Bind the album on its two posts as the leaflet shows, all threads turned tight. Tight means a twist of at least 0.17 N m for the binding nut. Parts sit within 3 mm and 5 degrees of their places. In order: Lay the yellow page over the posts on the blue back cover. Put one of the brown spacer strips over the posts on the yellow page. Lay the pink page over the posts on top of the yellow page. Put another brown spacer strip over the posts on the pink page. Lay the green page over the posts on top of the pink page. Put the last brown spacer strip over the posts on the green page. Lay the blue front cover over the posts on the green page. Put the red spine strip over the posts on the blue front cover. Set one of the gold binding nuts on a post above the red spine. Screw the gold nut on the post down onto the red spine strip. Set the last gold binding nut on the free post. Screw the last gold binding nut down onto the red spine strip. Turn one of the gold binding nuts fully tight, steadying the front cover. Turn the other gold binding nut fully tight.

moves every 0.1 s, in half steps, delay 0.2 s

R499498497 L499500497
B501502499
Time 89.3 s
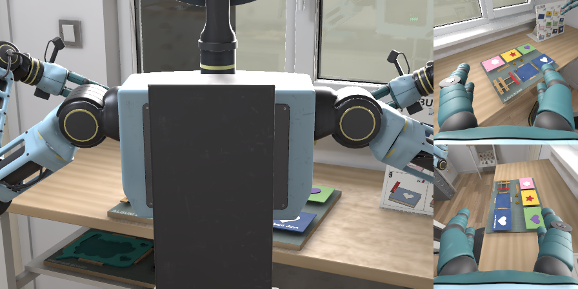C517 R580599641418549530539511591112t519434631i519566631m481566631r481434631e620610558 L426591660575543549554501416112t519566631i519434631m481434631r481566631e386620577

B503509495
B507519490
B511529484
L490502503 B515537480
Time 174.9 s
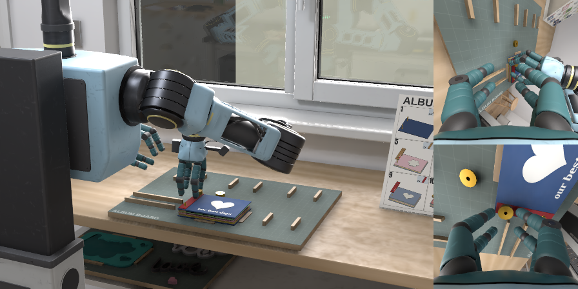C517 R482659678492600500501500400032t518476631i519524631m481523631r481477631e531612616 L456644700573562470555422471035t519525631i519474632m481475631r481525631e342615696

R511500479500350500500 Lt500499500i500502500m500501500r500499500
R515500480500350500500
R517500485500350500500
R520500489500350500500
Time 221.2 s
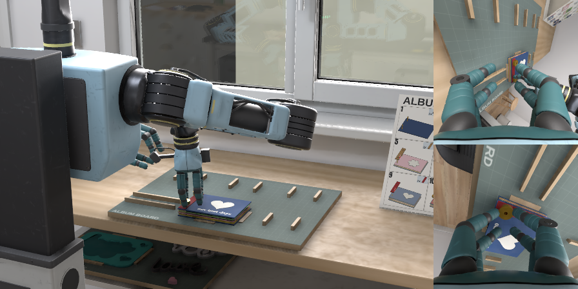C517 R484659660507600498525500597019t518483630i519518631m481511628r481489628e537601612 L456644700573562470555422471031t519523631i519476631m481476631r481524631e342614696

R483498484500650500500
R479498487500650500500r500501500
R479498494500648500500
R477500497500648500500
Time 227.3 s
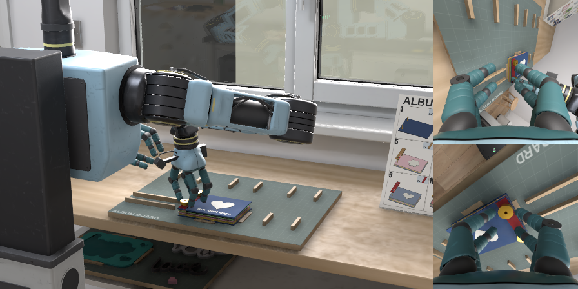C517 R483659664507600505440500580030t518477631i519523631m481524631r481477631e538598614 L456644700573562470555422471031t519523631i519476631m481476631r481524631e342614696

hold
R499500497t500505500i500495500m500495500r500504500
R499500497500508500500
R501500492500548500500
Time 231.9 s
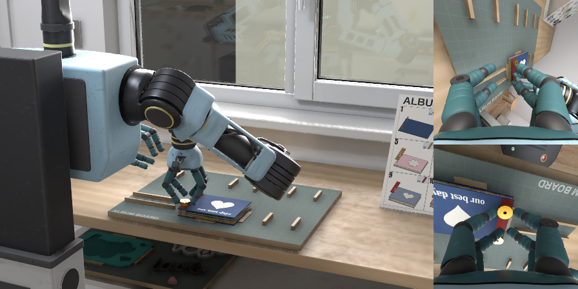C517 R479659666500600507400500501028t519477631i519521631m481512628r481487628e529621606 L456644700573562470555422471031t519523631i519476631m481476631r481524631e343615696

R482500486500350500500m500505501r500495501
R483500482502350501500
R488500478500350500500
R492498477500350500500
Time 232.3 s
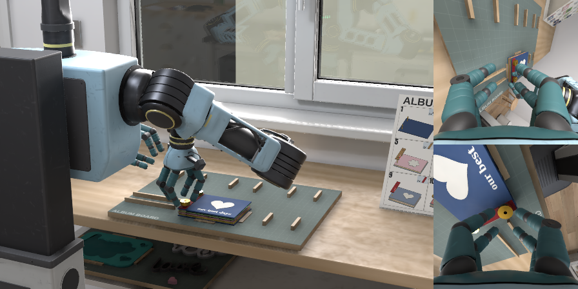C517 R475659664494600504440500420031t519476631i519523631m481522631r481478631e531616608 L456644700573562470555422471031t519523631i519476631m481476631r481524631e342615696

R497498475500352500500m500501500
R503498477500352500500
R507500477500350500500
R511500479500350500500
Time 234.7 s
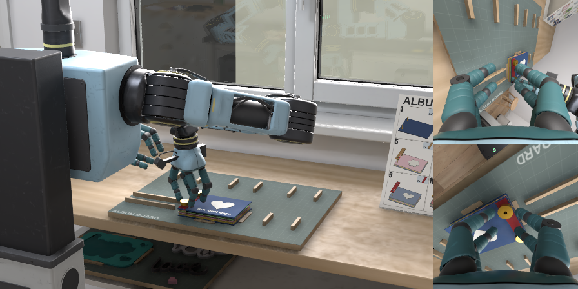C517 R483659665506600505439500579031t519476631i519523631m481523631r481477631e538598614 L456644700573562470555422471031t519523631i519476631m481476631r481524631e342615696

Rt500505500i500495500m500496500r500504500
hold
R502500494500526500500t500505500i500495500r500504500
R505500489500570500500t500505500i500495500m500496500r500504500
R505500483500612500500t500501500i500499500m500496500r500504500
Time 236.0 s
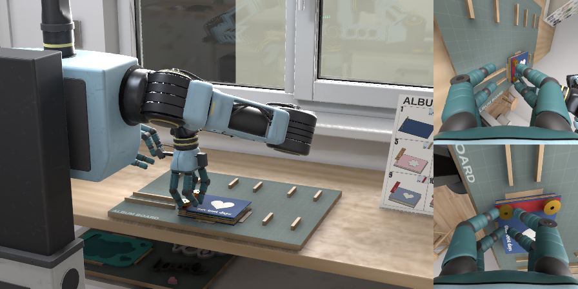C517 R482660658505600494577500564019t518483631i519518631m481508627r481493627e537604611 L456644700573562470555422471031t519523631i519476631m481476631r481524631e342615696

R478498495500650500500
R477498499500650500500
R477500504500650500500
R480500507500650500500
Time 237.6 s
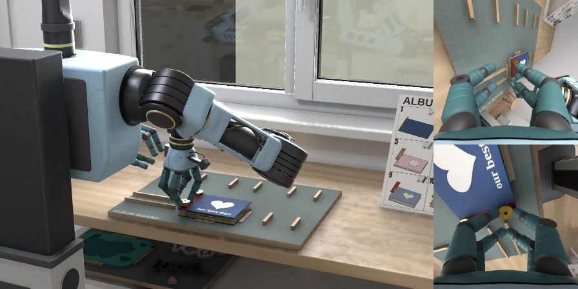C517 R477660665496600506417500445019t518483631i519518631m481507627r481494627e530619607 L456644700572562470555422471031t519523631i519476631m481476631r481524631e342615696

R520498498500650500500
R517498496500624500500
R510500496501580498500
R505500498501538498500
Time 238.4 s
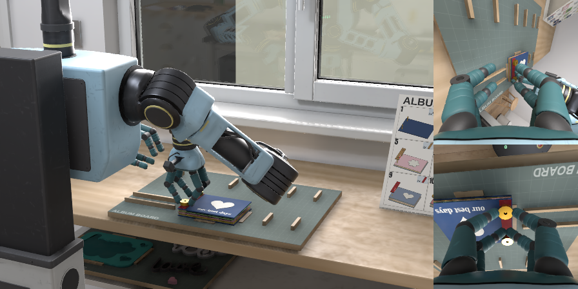C517 R481660666504600507412500548018t518482631i519517631m481507627r481494627e526625605 L456644700573562470555422471031t519523631i519476631m481476631r481524631e343615696

R498496499500492500500t500502500i500496499m500499500r500501500
R493496501500454500500t500499500i500501500m500501500r500499500
R486498503500408500500t500497500i500503500m500503500r500497500
R480498501500372500500t500495499i500505499m500506500r500495500
R477498497500358500500t500494500i500506500m500511502r500488502
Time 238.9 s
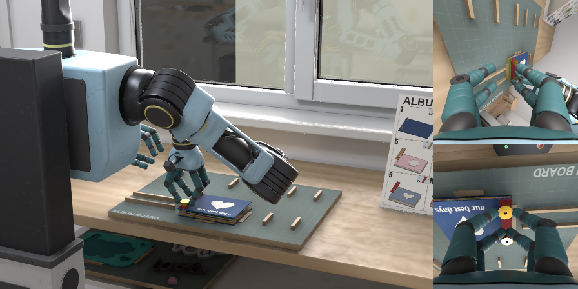C517 R481659666503600507407500537021t519481631i519518631m481508628r481493628e527624606 L456644700573562470555422471031t519523631i519476631m481476631r481524631e343615696

R479498494500352500500t500497500i500504500m500511503r500488503
R479498489500352500500m500510503r500489503
R482500486500350500500r500493502
R483500482500350500500m500504501
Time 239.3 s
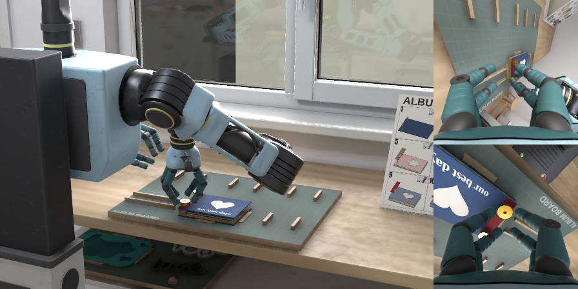C517 R477659666497600507408500461031t519476631i519523631m481518629r481483630e530619607 L456644700573562470555422471031t519523631i519476631m481476631r481524631e342615696

R489500478500350500500
R492498477500350500500r500498500
R499498476500352500500
R501498477500350500500m500501500
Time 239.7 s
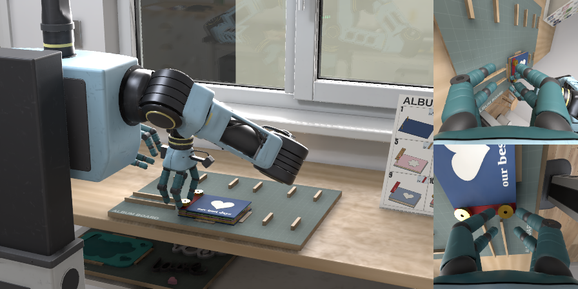C517 R475659663493600502468500405031t519476631i519523631m481522631r481478631e532614608 L456644700573562470555422471031t519523631i519476631m481476631r481524631e342615696

R507500477500350500500
R510500480500350500500
R514500482500352500500
R517498485500352500500
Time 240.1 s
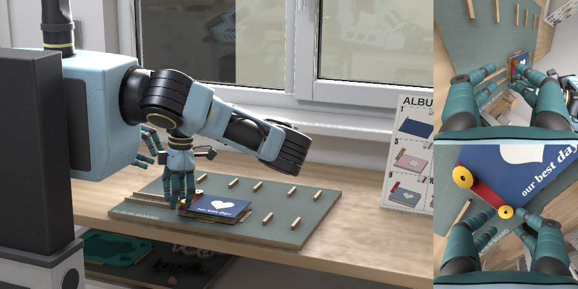C517 R475659660493600496549500413031t519476631i519523631m481523631r481476631e534610610 L456644700573562470555422471031t519523631i519476631m481476631r481524631e342615696

R520498489500350500500
R520498493500350500500
R520500498500350500500
R521500502500350500500
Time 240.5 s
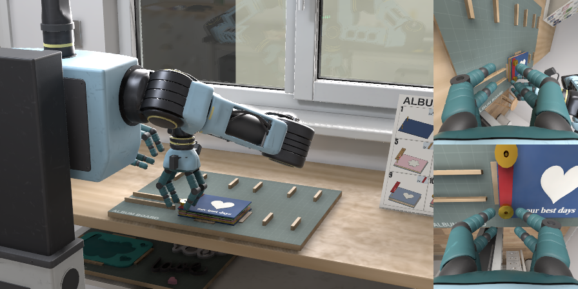C517 R478659657498600492597500478031t519476631i519523631m481523631r481476631e536607611 L456644700573562470555422471031t519523631i519476631m481476631r481524631e342615696

R520500508500350500500
R517498511501350498500
R514498514501350498500
R510498517501350498500
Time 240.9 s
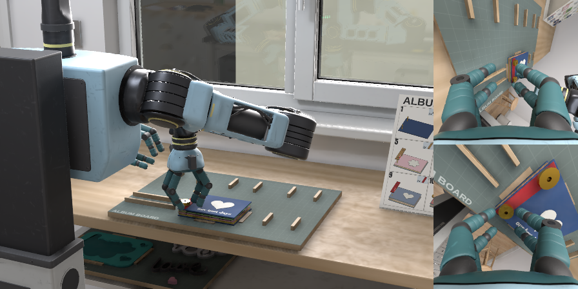C517 R482659658505600494575500566031t519476631i519523631m481523631r481476631e537603612 L456644700573562470555422471031t519523631i519476631m481476631r481524631e342615696

R507498520498350499500
R502500520500352500500
R498500521500352500500
R494500519500358500500
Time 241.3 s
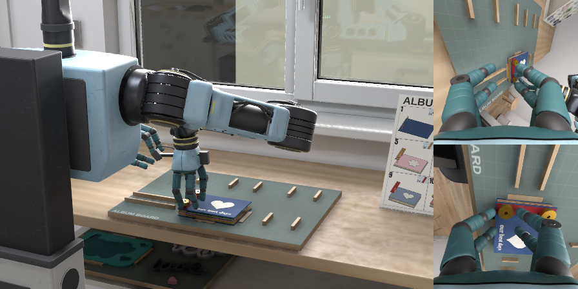C517 R484659662508600500501500600031t519476631i519523631m481523631r481476631e538600613 L456644700573562470555422471031t519523631i519476631m481476631r481524631e342615696

R495498513501396498500
hold
R497498501500478500500
hold
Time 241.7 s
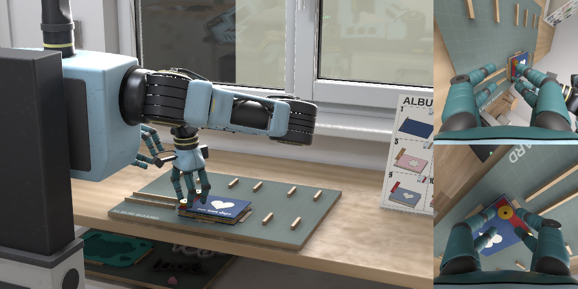C517 R483659665507600505442500581031t519476631i519523631m481523631r481476631e538598614 L456644700573562470555422471031t519523631i519476631m481476631r481524631e342615696

hold
hold
R499500497t500505500i500495500m500496500r500504500
R500502496500510500500
R501502492500548500500t500505500i500495500m500496500r500504500
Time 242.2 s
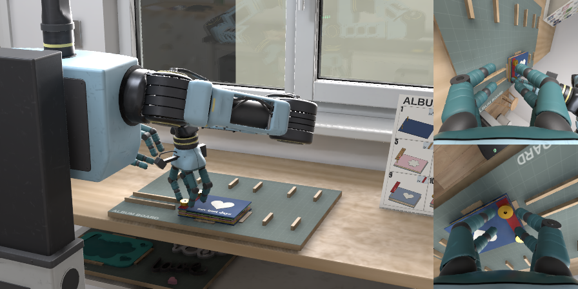C517 R483659665506600504439500580031t519476631i519523631m481523631r481476631e538598614 L456644700573562470555422471031t519523631i519476631m481476631r481524631e342615696

R504500484500592500500t500505500i500495500m500496500r500504500
R504500480500626500500m500496500r500504500
R503500477500642500500t500501500i500498500m500499500r500501500
R498500478500648500500t500504498i500493497m500496498r500505498
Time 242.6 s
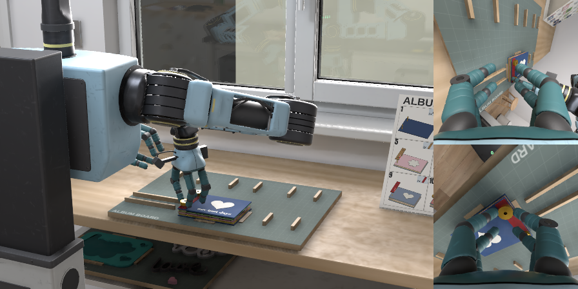C517 R484660663507600502474500597021t518482631i519519632m481518631r481482631e538599613 L456644700573562470555422471031t519523631i519476631m481476631r481524631e342615696

R494500478500650500500t500507497i500488495m500491497r500509497
R489500478501650498500t500509497i500486495m500489496r500511496
R486498481500650500500t500508497r500508497
R483498484500650500500t500509497i500486495r500505498e495516496
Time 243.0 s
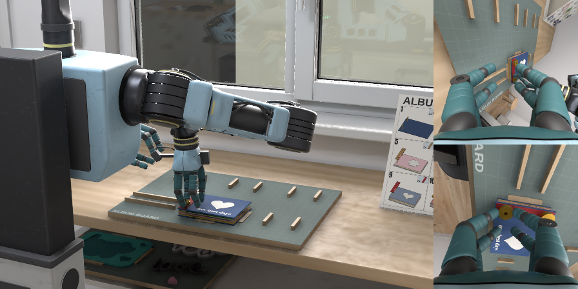C517 R483660660507600496545500589019t518482631i519518631m481513629r481487629e537603612 L456644700573562470555422471031t519523631i519476631m481476631r481524631e342615696

R479498487500650500500
R477498493500648500500
R477498497500648500500
R478498502500650500500
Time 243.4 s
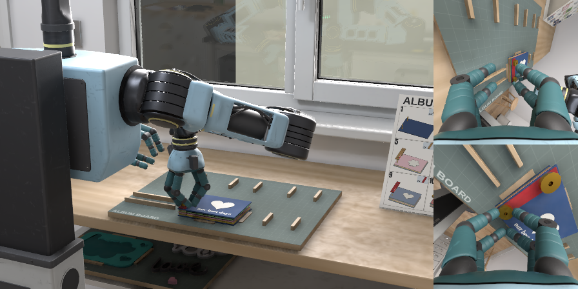C517 R480660657502600492596500526018t518483631i519518631m481507627r481493627e536606611 L456644700573562470555422471031t519523631i519476631m481476631r481524631e342615696

R478498506500650500500
R479500509500650500500
R482498512502650501500
R487498516502650501500
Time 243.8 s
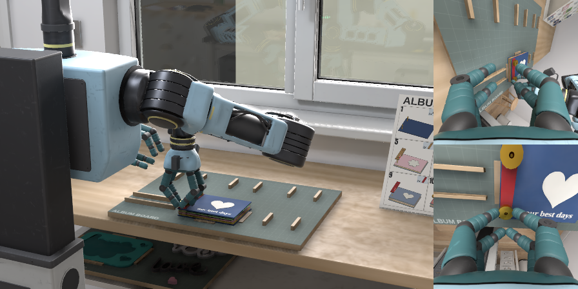C517 R476660658495600493578500438018t518483631i519518631m481507627r481493627e535609610 L456644700572562470555422471031t519523631i519476631m481476631r481524631e342615696

R490498520502650501500
R494498519500650500500
R498498521500650500500
R504498521500650500500
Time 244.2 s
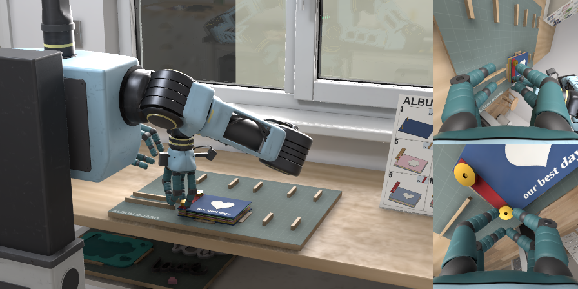C517 R475660661492600499516500401018t518483631i519518631m481507627r481493627e533613609 L456644700572562470555422471031t519523631i519476631m481476631r481524631e342615696

R508498518500650500500
R511498515500650500500
R514498512500650500500
R518498509500650500500
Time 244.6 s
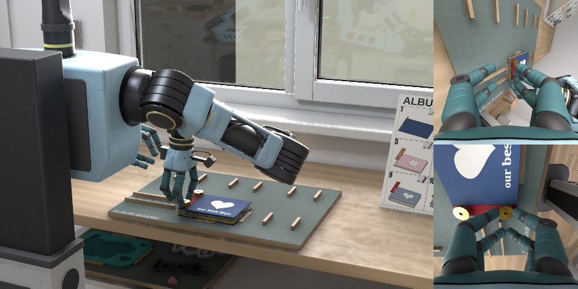C517 R476660665494600505438500422018t518483631i519518631m481507627r481493627e531617607 L456644700572562470555422471031t519523631i519476631m481476631r481524631e343615696

R519498506500650500500
R522500500500650500500
R519500497501642498500
R513500495501604498500
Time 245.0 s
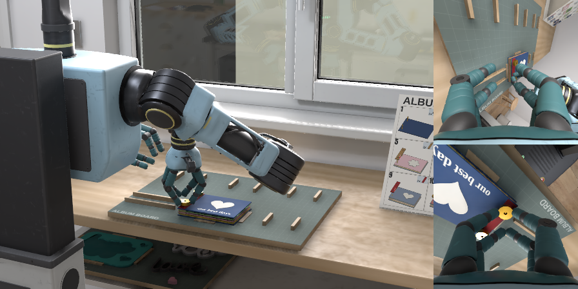C517 R479660666499600507400499494018t518483631i519517631m481507627r481493627e528622606 L456644700572562470555422471031t519523631i519476631m481476631r481524631e342615696

R508498497
hold
R500498500500506500500
hold
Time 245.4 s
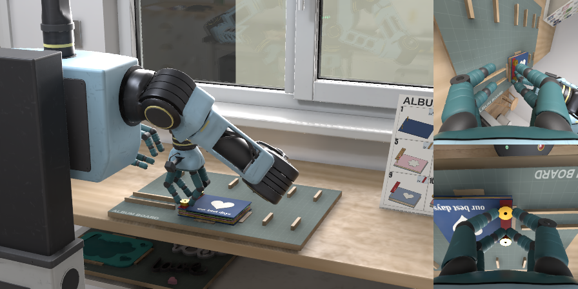C517 R481660666504600507412500547018t518482631i519517631m481507627r481493627e526625605 L456644700573562470555422471031t519523631i519476631m481476631r481524631e343615696

hold
Rt500505499i500493498r500501500
Rt500501500i500501500m500501500r500501500
Rt500498500i500502500m500502500r500498500
Rt500496500i500504500m500504501r500495501
Rt500495500i500505500m500509502r500490502
Rt500495500m500511503r500489503
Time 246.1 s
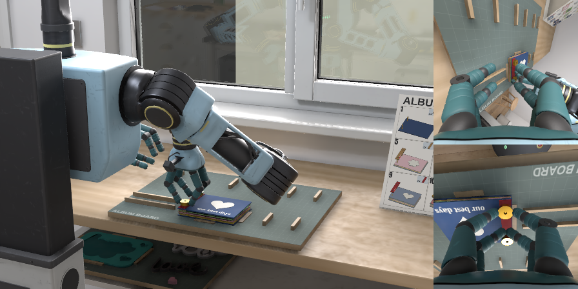C517 R481660666504600507412500548022t518481631i519519631m481508627r481492627e526625605 L456644700573562470555422471031t519523631i519476631m481476631r481524631e343615696

Rt500498500m500511503r500490503
Rm500508502r500492502
R502490496m500505501 L505500489498498506500
R503470497m500503501 L514504471494492519500
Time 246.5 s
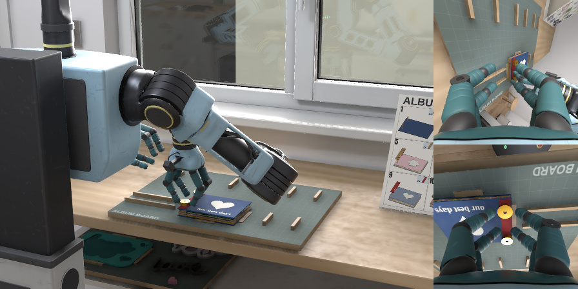C517 R481660666504600507412500548031t518476631i519523631m481519630r481481630e526625605 L456644700573562470555422471031t519523631i519476631m481476631r481524631e343615696

R514460493504498512500 L531508446492484536500
R531460489509494532500r500498501 L544510423490474552500
R547474485514488551500m500501500 L555514408489464563500
R558486480519486560500r500499500 L561514399492458568500
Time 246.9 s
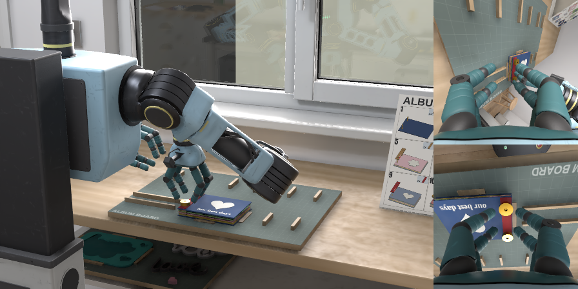C517 R482655666501600508412497547031t518476631i519524631m481523631r481478631e528623603 L459646695566569471565428477031t519523631i519476631m481476631r481524631e349614699

R565494479522486563500 L564516397495454569500
R564496481524486564500 L562516396498452568500
R566498482524488564500 L563516394502450568500
R563500483524488564500 L562518396507448568500
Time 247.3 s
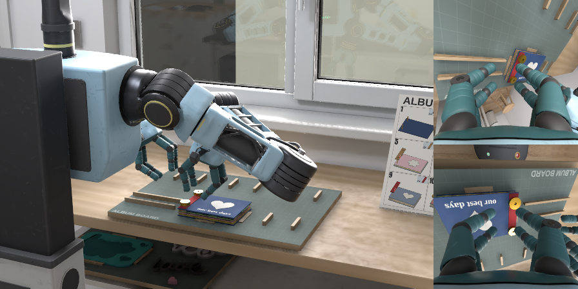C517 R491653663468593515415464539031t518476631i519524631m481523631r481477631e535612581 L468649679542588479590457497031t519523631i519476631m481476631r481524631e374613702

R563502485524490557500 L555522402510452560500
R560508486523492550500 L545528417510462545500
R548514487518496535500 L531534441508474529500
R528522490 L516536466
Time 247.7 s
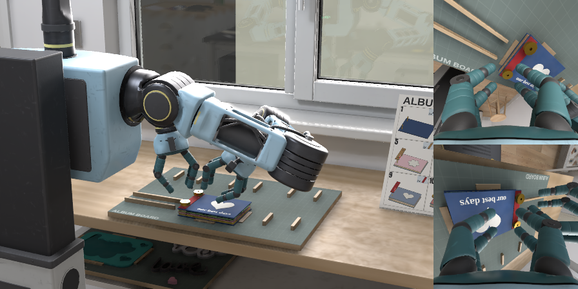C517 R501653660437574523431433527031t518476631i519524631m481523631r481477631e535605571 L478653663511599490597492523031t519523631i519476631m481476631r481524631e403610693

R511526494503498508500 L504532484502494505500e518512477
R502524496 L499522493e503514486
R498518499
L498506499
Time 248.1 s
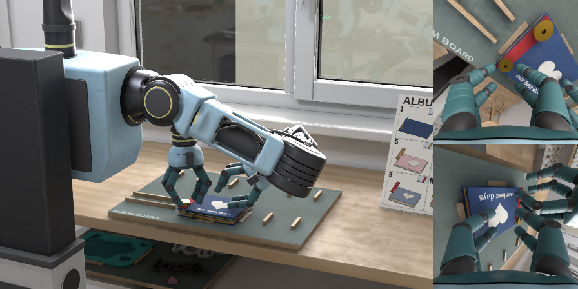C517 R506656659428564526440423522031t518476631i519524631m481523631r481477631e534608570 L480659658502600493595500531031t519523631i519476631m481476631r481524631e408611689

Rr500498501
R496504498r500496501
Rt501496501r500495502 L498500499
Rt501495501 L498500499
